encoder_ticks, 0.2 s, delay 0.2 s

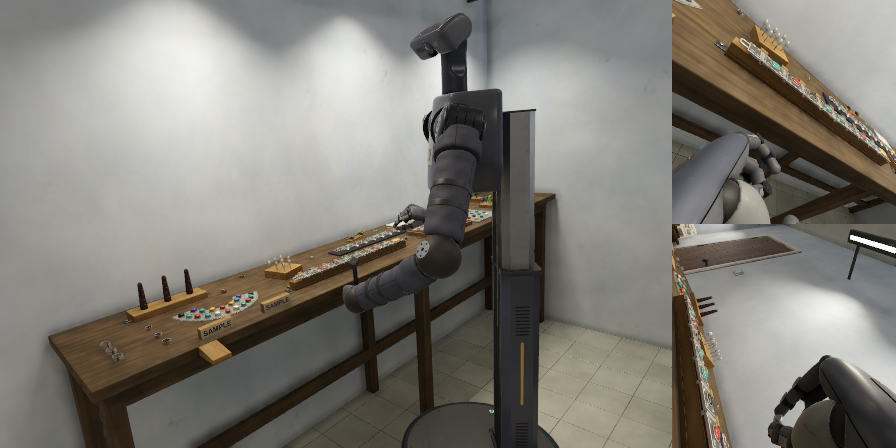R joints -17 75 -82 119 -102 -95 104, 233 -332 123, 84 -28 -47, 55 46 70, 0, tips 15 37 124, 16 58 125, 7 45 63, -10 43 56, -22 42 50. L joints 15 39 -61 83 132 -39 -21, 335 31 12, -53 -81 -24, -85 49 22, 28, tips 16 -17 107, 17 -77 108, 6 -44 74, -10 -40 66, -21 -39 60. Torso joints 838. Base. Camera 229 1330 521, 14 -97 -22, -99 -13 -9
1857,2898,1119,3397,890,972,3228,0,15,37,124,16,58,125,7,45,63,-10,43,56,-22,42,50,2218,2488,1360,2997,3552,1607,1807,28,16,-17,107,17,-77,108,6,-44,74,-10,-40,66,-21,-39,60,838,0,0,2048

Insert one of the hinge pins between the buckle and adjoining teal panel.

1844,2783,1100,3161,817,914,3244,0,17,49,120,18,46,121,7,45,63,-10,43,56,-22,42,51,2218,2487,1360,2995,3552,1606,1806,28,16,-17,106,17,-77,108,6,-44,74,-10,-40,66,-21,-39,60,839,0,0,2048
